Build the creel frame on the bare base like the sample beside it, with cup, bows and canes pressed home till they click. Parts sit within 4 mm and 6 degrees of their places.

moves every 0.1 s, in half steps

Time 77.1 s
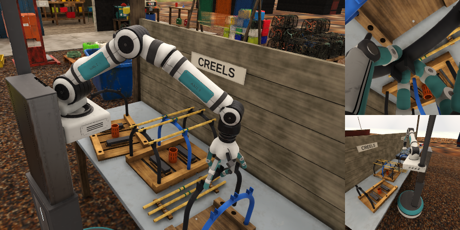C527 R548656446497600505441494581015t500486646i599468640m508514645r492514646l401468640e466545475

R456444583498502499500i494502504m484472477r516470474l507502504
R452442588
R451442590500504500500i497501502m485472477l505502502
R449444589i499500500
R448442587
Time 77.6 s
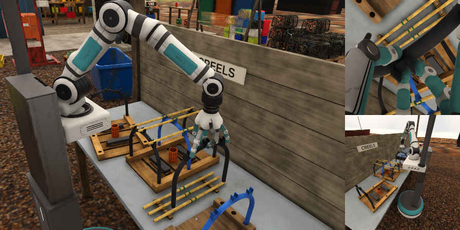C527 R536641470498600504443496582015t500486646i592470644m508514645r492514646l410471645e451528488

R448442587499502502500
R446442588499504502500t500534471i498501501r515469474
R444442587502504501500
R445442585
R444442582500502500500
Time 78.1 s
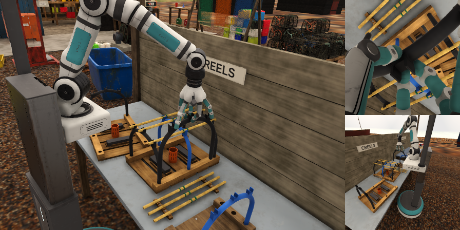C527 R521626495498600504446496584015t500485646i591471645m508513645r492514646l411471645e432517498

R442442581500504500500i498500500m486472477r515469474
R442442581
R440442581502502501500
R438442580500502500500
R439444578500502500500
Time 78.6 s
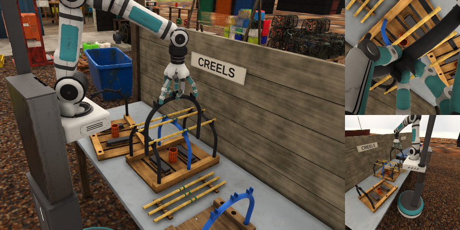C527 R505610517499600502448497585015t500485646i589471645m508513645r492514646l411471645e411512501

R436450579502504501500
R433460582501504503500t500535471m487471478r514468474
R430468585
R428470584500502500500
R427472581500504500500
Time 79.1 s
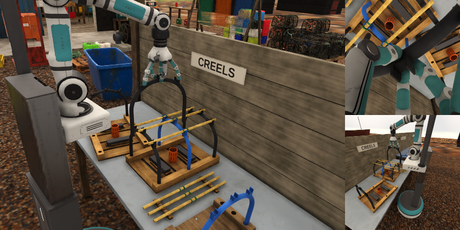C527 R486600541500600502450498587015t500485646i589471645m508513645r492513646l411471645e397511498

R428478578
R429492576502502501500t500534472m488472478r513469475
R427508577502502501500
R424522578502504501500
R422526577
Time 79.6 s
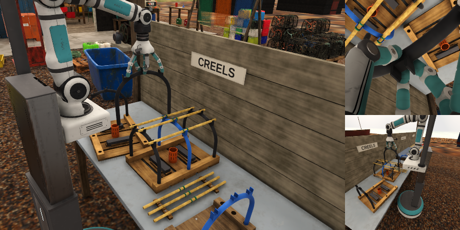C527 R464600562500600501453499588015t500485646i589471645m508513645r492513646l411471645e394511493

R421526574500502500500m489472479
R420526572499504502500
R428534564
R442548553502502501500
R449566545
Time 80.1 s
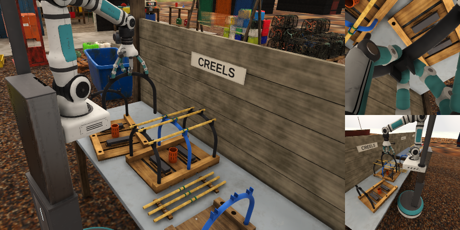C527 R444610581501600500455500589015t500485646i589471645m508513645r492513646l411471645e399511496

R450582543
R452592540502502501500
R456598535
R466602527m490472479r512469475
R480606515
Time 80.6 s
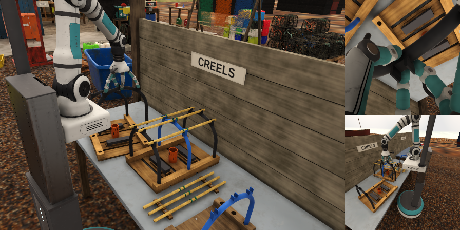C527 R431636591501600500456500590015t500485646i589471645m508513645r492513646l411471645e405512513

R492604508
R499602502
R501586498
R501562498500502500500
R502536496
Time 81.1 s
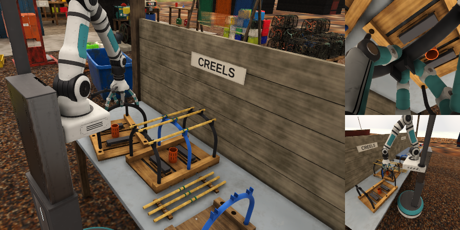C527 R430661593500600500457500590015t500485646i589471645m509513645r492513646l411471645e411518532

R500514496
R500500496m491472480r511468476
hold
hold
hold
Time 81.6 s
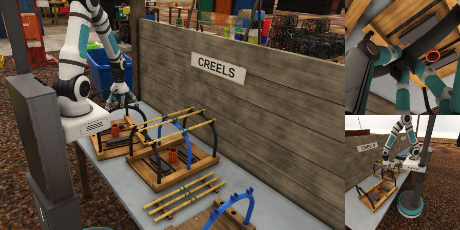C527 R430663592501600500457500590015t500485646i589471645m509513645r491513646l411471645e411518534

hold
R502498496
R502498495
hold
hold
Rm492471480r511468476
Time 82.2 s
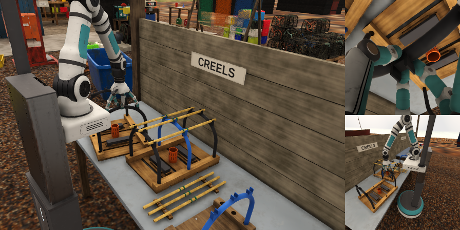C527 R430663592501600500457500590015t500485646i589471645m509513645r491513646l411471645e411518533

hold
R500496496503498503500
R501496494
R501500494501498503500
R500504496
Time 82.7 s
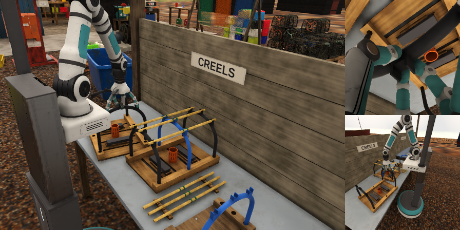C527 R430663592498600502456498590015t500485646i589471645m509513645r491513646l411471645e412518533

R501506498
R501506498
R500508496
R500510496m493472481r510468476
R499510497
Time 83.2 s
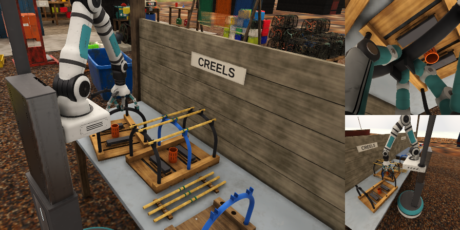C527 R430666592498600502456498590015t500485646i589471645m509513645r491513646l411471645e413519535

R501508498
hold
R500500496
hold
hold
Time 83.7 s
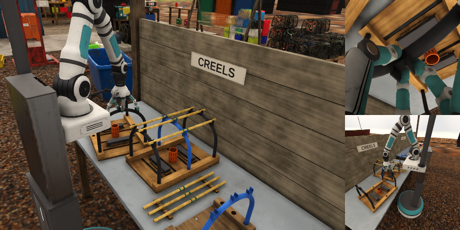C527 R430667592498600502456498590015t500485646i589471645m509513645r491513646l411471645e413520537

R501504498
R501510498
R501516498
R499520497r509468476
R499522497
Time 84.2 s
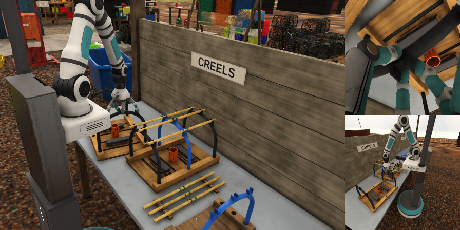C527 R430672592498600501456498590015t500485646i589471645m509513645r491513646l411471645e414522540

R499522497
R500522496
R500524496
R500530496t500536470m482474476r519472474
R502534496
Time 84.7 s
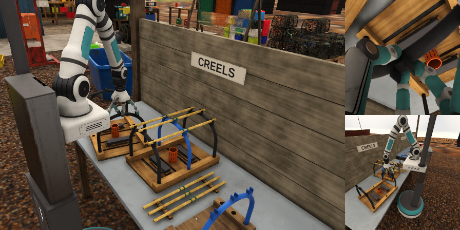C527 R430675592499600502456497590014t500485645i589471645m508513644r493513645l411471645e415524543

R501534498
R501530498
R501516498
R501502498
R501494498
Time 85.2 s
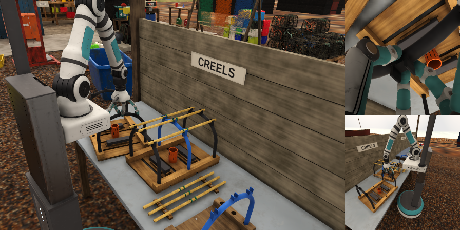C527 R430674592498600501456498590014t500485645i589471645m508513645r493513646l411471645e415523542

R501490498
R501490498502500501500
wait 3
Rt500536469r518471474
hold
hold
R501494498t500521487m491485490r510484489
R501496498t500500501m500499500r500499500
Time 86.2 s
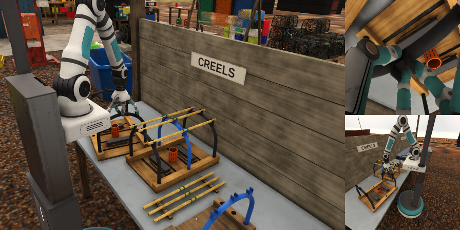C527 R430674592498600502456497590014t500485646i589471645m507513644r493513646l411471645e415523542

Rt500499500m500501500r499500500
R501494498r500500499
R502470496t500501498m500501499r500500499
R501444494t500500499i502500499m501501500r499501500l498499499
R503440488t500495499i504499498m504504500r496505500l496499498
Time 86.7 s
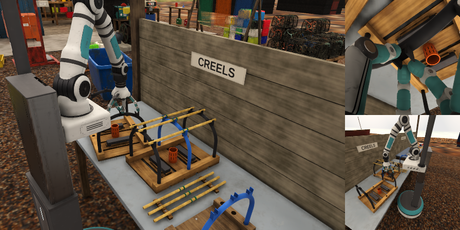C527 R431667592498600502456497590017t500483646i589471645m508514645r492514646l411471645e413520536

R509450480t500493500i514496493m506506501r494506500l489496494
R524470465t500494501i514495492r494505501l487496492
R541488448500498500500i513496492m504503502l484495490
R555496430t500498501i511497491l487496491
R562498420500498500500i509497493l492497493
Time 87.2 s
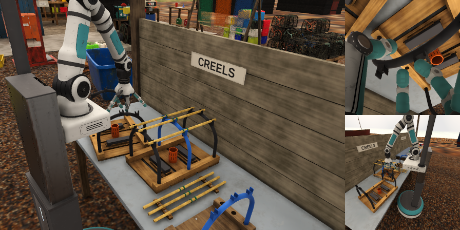C527 R439660581498600503455497589033t500475646i607465635m514520646r486520647l391465633e413516525

R557498425500498500500l496498496
R550498432i503499497
R545500439499498497500
R546500440i501500499l496499496
R556498429500498500500
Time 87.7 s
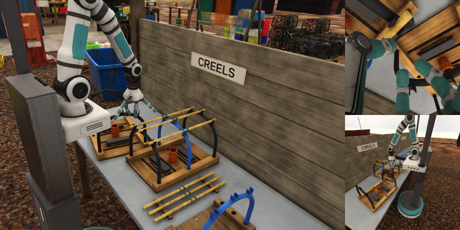C527 R454660562498600503453497588034t500475647i612464629m515520647r486520647l390464632e416514517

R565498417500496500500
R568500412
R568500412500498500500l497499497
R569500413500498500500
R569500413498498499500l496499496
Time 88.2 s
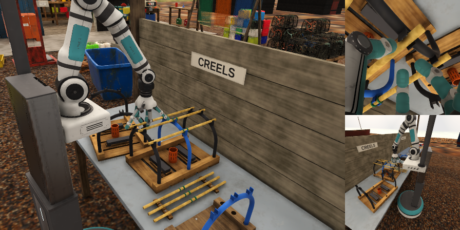C527 R472660539497600504451495587034t500475647i613463629m515520647r486520647l389464631e422514510

R568500412498496499500l497499497
R568500412l497499497
R569500413499498497500
R569500413
R569500413498498499500
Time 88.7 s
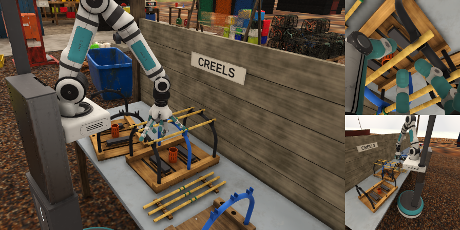C527 R491660515497600504449495586034t500475647i613463629m515520647r486520647l388464630e432517504

R569500413498496499500
R568500412500496500500
R567500414
R567500414498498499500
R567500414498496499500
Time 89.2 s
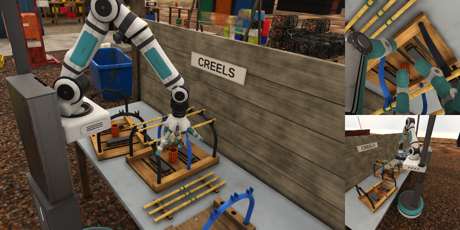C527 R510660491497600504446494584034t500475647i613463629m515520647r486520647l388464630e444523495

R567500414
R567500414501498498500
R567500414
R566500416498498499500
R566500416498496499500
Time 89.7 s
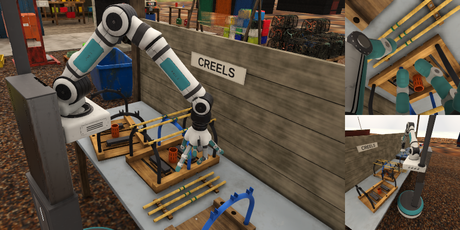C527 R530661466496600505444494583034t500475647i613463629m515520647r486520647l388464630e457533484

R566500416
R564500415500498500500
R564498415
R566500416499498497500
R565500417499496497500
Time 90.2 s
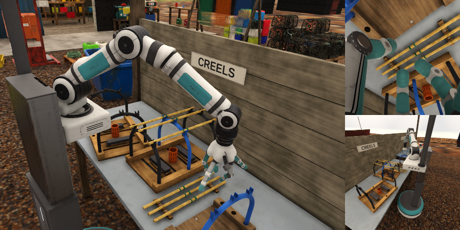C527 R549661442496600505442493581034t500475647i613463629m515520647r486520647l388464630e468549472

R557500425
R550502437
R536506455501498498500
R521512472
R508508488
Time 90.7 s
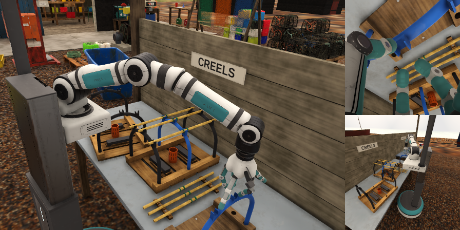C527 R561664427496600506441493580034t500475647i613463629m515520647r486520647l388464630e476569464

R499500497
hold
hold
hold
hold
R495498502
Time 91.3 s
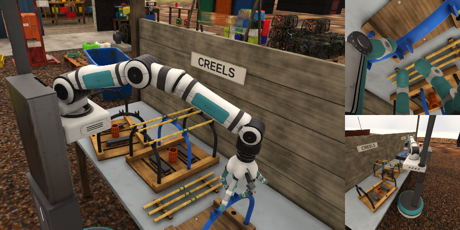C527 R561664426496600506441493580034t500475647i613463629m515520647r486520647l388464630e476569464

hold
hold
hold
R497510503498500499500
R495524502
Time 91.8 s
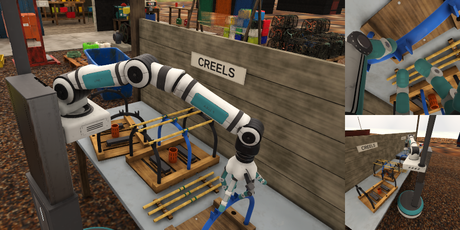C527 R561666427497600505440494580034t500475647i613463629m515520647r486520647l388464630e476569464

R495530502
R496530500
R497528503
R497524503
hold
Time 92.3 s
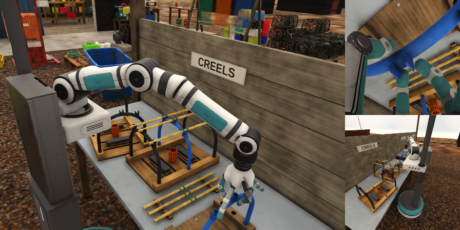C527 R561674427496600505441494580034t500475647i613463629m515520647r486520647l388464630e477572464

R496502500
hold
hold
Rt500502500m499498500r501498500l499500499
Rt500506500m497496500r503496500
Rt500509500m495493500r505493500
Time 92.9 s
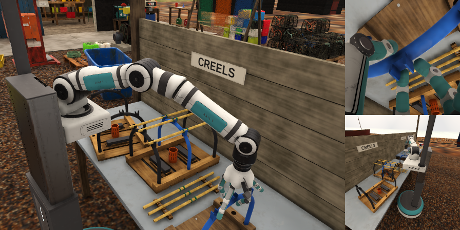C527 R561674427497600505441494580028t500478647i613463629m513518647r487518647l389464631e477572464

Rt500510500m494491500r506491500l498499498
Rt500506500m497495500r503495500
Rt500507496i499500501m496494496r504494496l498499498
Rt500522485i495501504m489484487r511484487l501500501
Rt500530476i494502505m484477480r516477480l505502504
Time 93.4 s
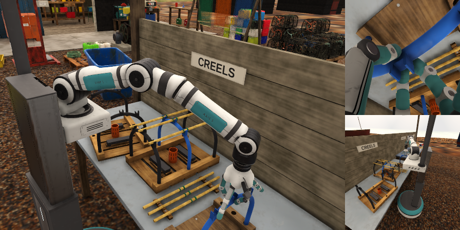C527 R561674427497600505441494580016t500484646i610464631m509513646r491513646l389464631e477573464

Rt500529478i494502505m485478482r515478482l507503506
Rt500531475i494502505m484476479r516476479l506502505
Rt500533472i494502505m483473476r517473476l506502505
Rt500534471i494502504m483472475r517472475l506502504
Ri494502504l505502504
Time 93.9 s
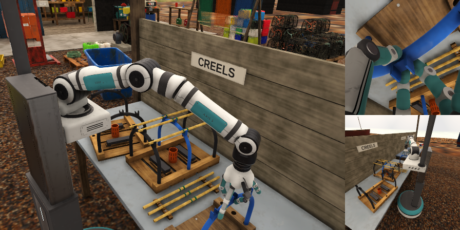C527 R561674427496600505441494580015t500486645i601467638m508513646r492513646l399468639e477573464

Rt500534471i494502504
Ri493502504m483472474l504501502
R498482499i493502504r517471474l501500500
R501456498i493502504m483471475
R498436499i495502503l503501502
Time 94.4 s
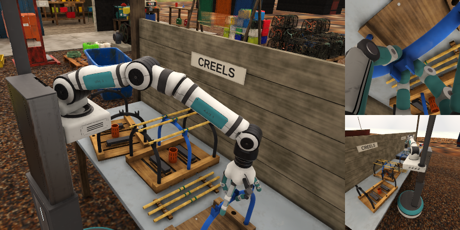C527 R561668427497600505441494580014t500485645i592470644m508513646r492513646l402468641e476571464

R494428504l505502503
R483434519499502502500
R467446544499502502500
R449448571
R434442589500502500500m484471475r516471475l502500501
